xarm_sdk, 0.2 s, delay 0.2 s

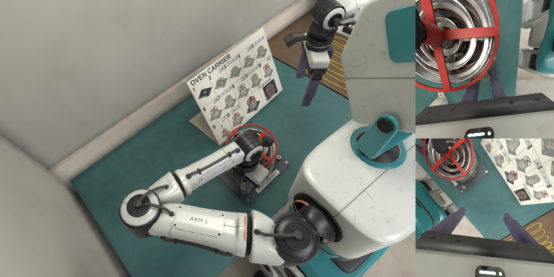R 365 -164 263, 0 0 -100, 78 -62 0, 116. L 277 155 74, 0 0 -100, -98 -20 0, 28. Base. Camera 31 403 895, 49 -27 -83, -58 -81 -8
right.set_servo_cartesian([365.1, -164.4, 262.7, 179.9, -0.2, 51.6])
right.set_gripper_position(768)
left.set_servo_cartesian([276.6, 155.2, 74.1, -180.0, -0.2, -78.4])
left.set_gripper_position(189)
base.move(0.0, 0.0, 0.0)

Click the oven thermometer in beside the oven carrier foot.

left.set_servo_cartesian([276.7, 155.0, 60.6, -179.9, -0.3, -78.4])
left.set_gripper_position(0)
base.move(0.1, 0.0, 0.0)
